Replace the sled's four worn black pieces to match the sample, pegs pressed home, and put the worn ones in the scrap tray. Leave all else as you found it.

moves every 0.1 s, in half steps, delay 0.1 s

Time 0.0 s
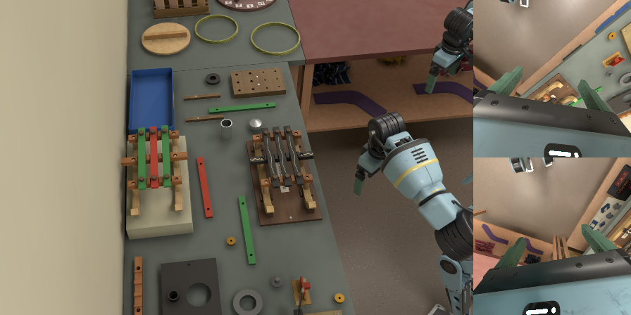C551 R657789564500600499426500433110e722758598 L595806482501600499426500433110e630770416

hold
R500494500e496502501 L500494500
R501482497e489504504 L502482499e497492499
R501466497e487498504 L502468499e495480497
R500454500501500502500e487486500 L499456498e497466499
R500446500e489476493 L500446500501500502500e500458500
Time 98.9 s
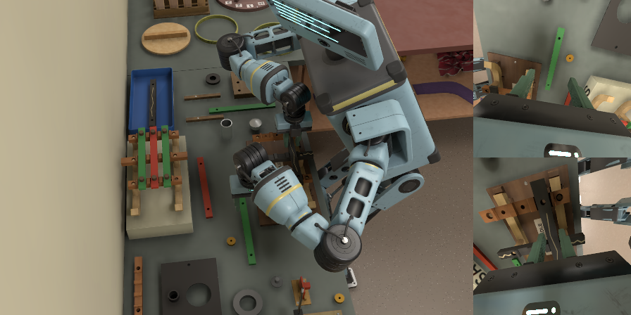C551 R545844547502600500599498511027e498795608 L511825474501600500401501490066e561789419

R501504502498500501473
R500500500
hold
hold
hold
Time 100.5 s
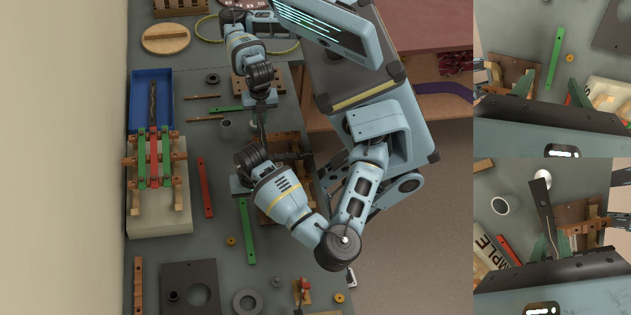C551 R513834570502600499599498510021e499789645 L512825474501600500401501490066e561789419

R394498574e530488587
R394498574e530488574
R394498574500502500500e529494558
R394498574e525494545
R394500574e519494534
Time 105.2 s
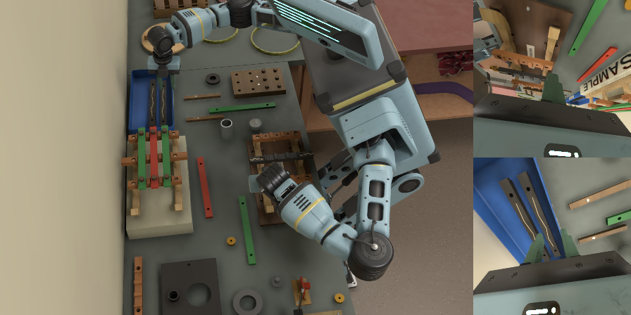C551 R441844617500600499599500489034e505789659 L525831503494576565401501489000e584789413

R590488408499544498500 L539508576559500508500
R591490405499544498500e500500500 L527506550542498506500
R592490407499544498500 L513502527522498503500
R593490405499544498500 L506500511509500501500
R593488405499544498500 L501500502
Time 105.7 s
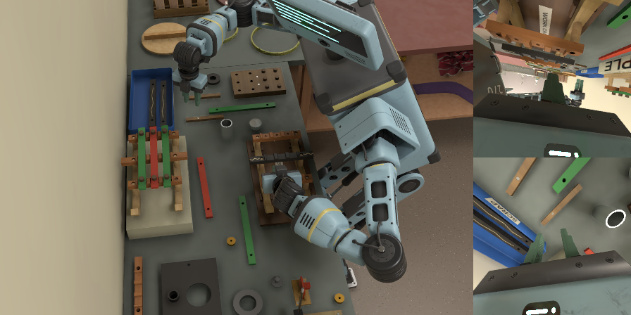C551 R466841592500600499586499449034e505790658 L531831515490550586401500488000e589790413

R591488405499544498500
R591490405499544498500e478502446
R592490407499546498500e477498434
R592488407500546500500e477500428
R592488407500544500500e478500419
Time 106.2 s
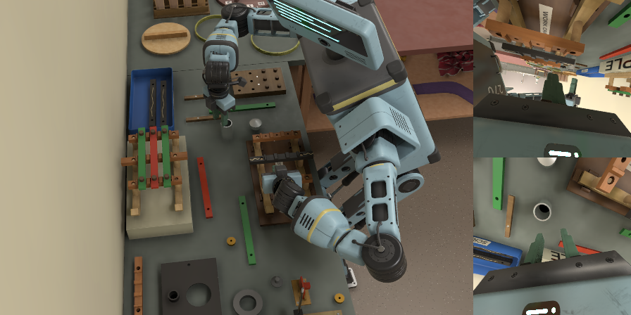C551 R491837566500600500558499418034e499791642 L531832515490549586401500489000e589790413

R590486408499544498500
R590486408499546498500
R589488411500544500500
R586490416500542500500
R567498434499532498500
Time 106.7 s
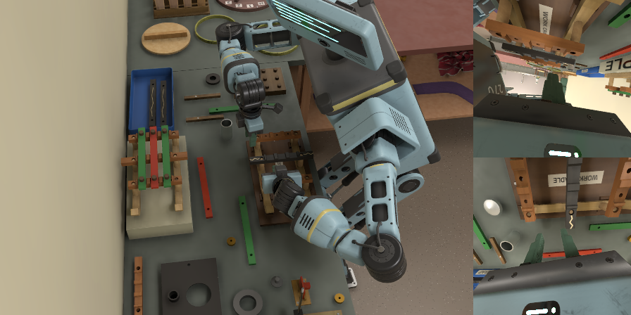C551 R516834541501600500520500402034e496791614 L531832515490550586401500489000e589790413

R540510460499520498500
R515512482498510501500
R505504496
hold
R500500500
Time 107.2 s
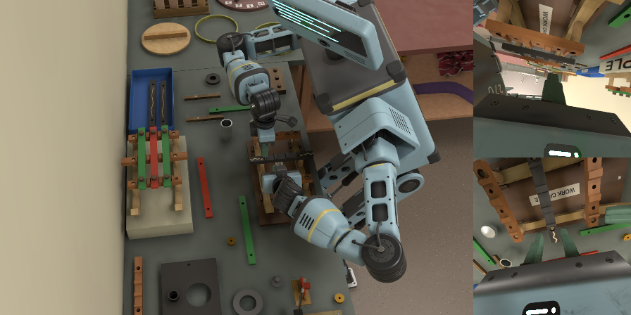C551 R521835536501600500511500401034e497792608 L531831515490549586401500489000e589790413

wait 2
R500516500 L501518502
R500534500 L501536502
R500546500 L501546502499500498500
R502550499500498500500 L502548499
R502544499 L502540499
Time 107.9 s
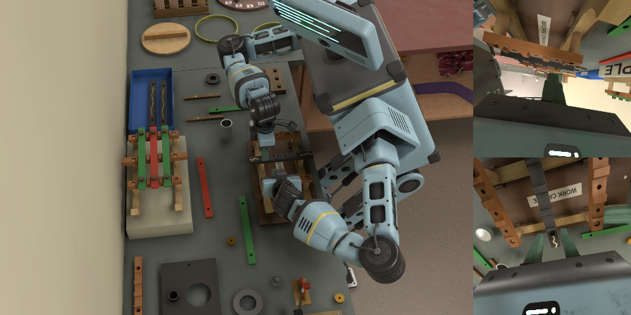C551 R521842536501600500511500401034e498796608 L531838516491550586401501489000e588793413

R500532500500500500500 L499530498
R499516503e501502502 L499524498
R500506500500500500466 L501530496
L503532495
hold
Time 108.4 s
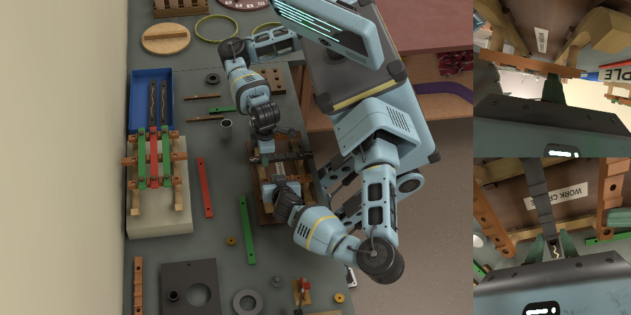C551 R522849536501600500512500401024e498799609 L531843516490548587401500489000e588796414

R497500499
hold
hold
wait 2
R495500497
hold
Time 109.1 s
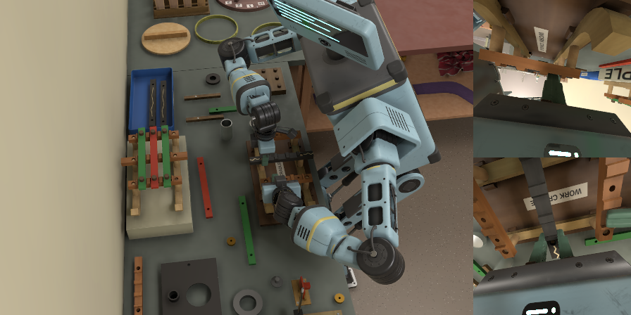C551 R522849536501600500512500401021e498799608 L531843516490546588401500489000e588796414

hold
hold
R496502499499498498500
R496502499501496496500
R497502499501496496500
R497502499501496496500
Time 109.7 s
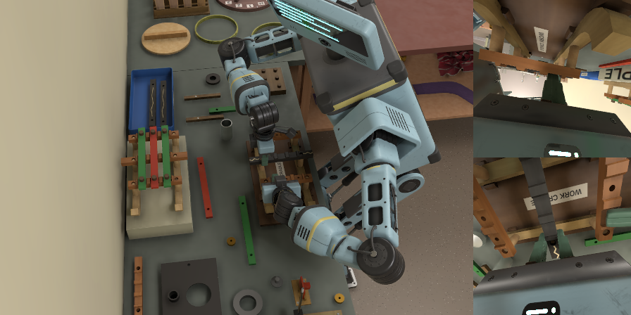C551 R522849536503600500513500401021e498800609 L531843516490546588401500488000e588796414

R497502499501500496500
R497500499501502496500
R497498499501504496500
R499494498
hold
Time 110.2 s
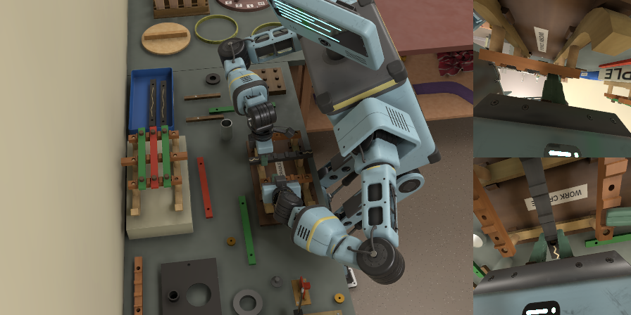C551 R522849536506600500512500401021e498800609 L531843516490546588401500488000e588796414

hold
R498494494480500498500
R498494492467500496500
R497496499493500498500
R498496501526500502500
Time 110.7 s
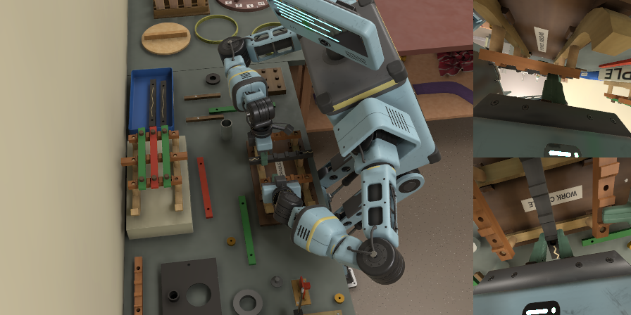C551 R522849536508599488511487402021e498802614 L531843516490546588401500488000e588796414

R499496503544500505500
R499496504540500506500e501450432
R498496501509500501500e493456485
R497496497473500496500 Le492500501
R496494495456500495500 L502530493491502497500
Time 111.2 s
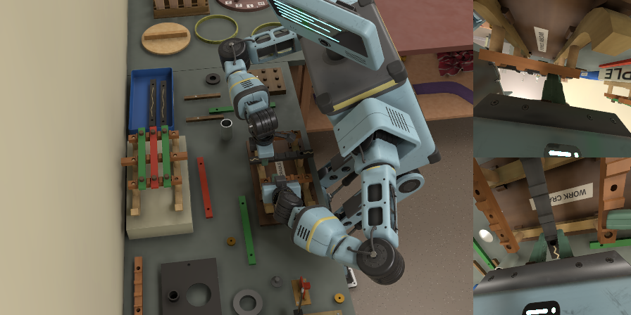C551 R522848536505600508512508401021e498795607 L531843516490546588401500488000e587796414

R498494494461500496500
R499494496493500498500
R497494499526500502500
R498494501544500505500
R499494503539500504500
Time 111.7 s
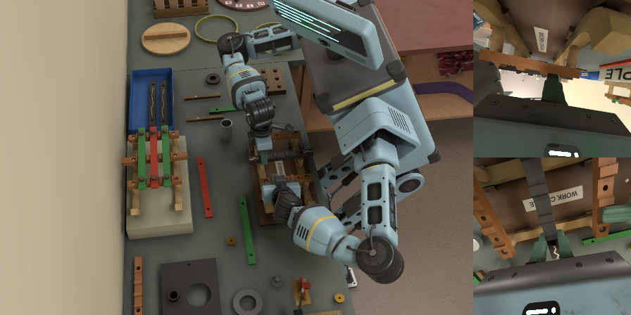C551 R522848536506600501512501401021e498795606 L531843516490546588401500489000e587795414

R498494501507500502500
R497494499474500498500e493504549
R497494497456500495500
R498494494460500494500
R499494496493500498500
